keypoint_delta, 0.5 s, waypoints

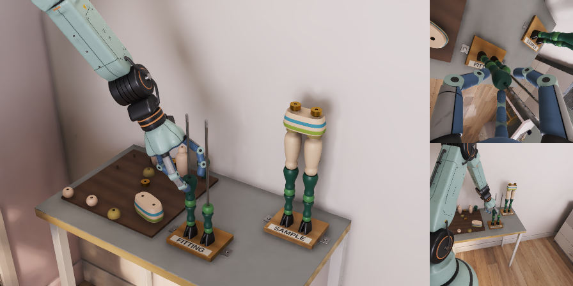R -69 710 1082, 45 88 -11, 72 -43 -55, 48, tips 0 -32 147, 28 16 147, -28 16 147. Camera 1620, 0 50 87, 100 1 0

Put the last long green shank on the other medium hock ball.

R473487541487503506505502516i501501500m500500500
